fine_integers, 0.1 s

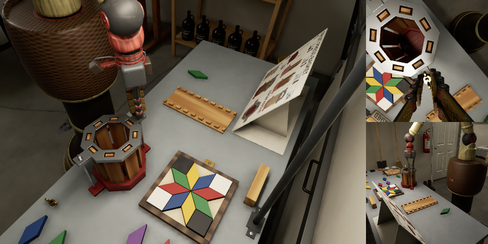R 548 -190 197, 0 1 -100, -77 64 0, 15. Base. Camera 908 -548 719, -33 57 -75, 84 53 3
54758,-18966,19672,-13382,28354,121,1503,0,0,0

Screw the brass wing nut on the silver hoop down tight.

54665,-19037,19696,-6392,30691,104,1207,-14,14,1
